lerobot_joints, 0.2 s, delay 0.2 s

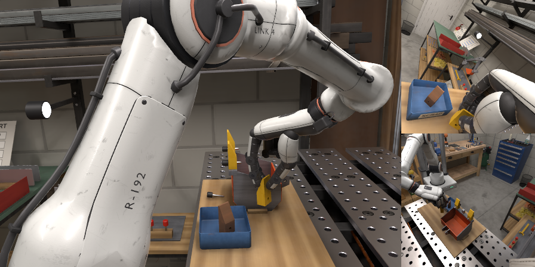R joints 40 23 88 19 100 -144, 582 -195 1079, 13 18 -97, 48 85 22, 6, tips 22 51 176, 33 78 178, 9 79 177, -14 58 83, -30 58 75. Torso joints 513. Base. Camera -135 -185 1373, 95 18 -24, 18 -98 -5
{"j1.pos": 39.6, "j2.pos": 23.0, "j3.pos": 87.7, "j4.pos": 19.0, "j5.pos": 99.8, "j6.pos": -143.7, "grip.pos": 4, "thumb_x.pos": 21.6, "thumb_y.pos": 51.3, "thumb_z.pos": 176.0, "index_x.pos": 33.1, "index_y.pos": 78.4, "index_z.pos": 178.0, "middle_x.pos": 8.6, "middle_y.pos": 78.6, "middle_z.pos": 177.5, "ring_x.pos": -13.8, "ring_y.pos": 58.2, "ring_z.pos": 82.7, "little_x.pos": -30.4, "little_y.pos": 58.5, "little_z.pos": 74.7, "t1.pos": 512.9, "forward.pos": 0.0, "left.pos": 0.0, "turn_left.pos": 0.0}

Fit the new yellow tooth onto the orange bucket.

{"j1.pos": 40.1, "j2.pos": 11.9, "j3.pos": 98.0, "j4.pos": 30.3, "j5.pos": 83.6, "j6.pos": -127.7, "grip.pos": 0, "thumb_x.pos": 24.4, "thumb_y.pos": 74.8, "thumb_z.pos": 167.1, "index_x.pos": 30.8, "index_y.pos": 66.5, "index_z.pos": 173.5, "middle_x.pos": 8.2, "middle_y.pos": 68.4, "middle_z.pos": 172.7, "ring_x.pos": -14.2, "ring_y.pos": 60.4, "ring_z.pos": 79.3, "little_x.pos": -30.3, "little_y.pos": 59.0, "little_z.pos": 73.1, "t1.pos": 513.0, "forward.pos": 0.0, "left.pos": 0.2, "turn_left.pos": 0.0}
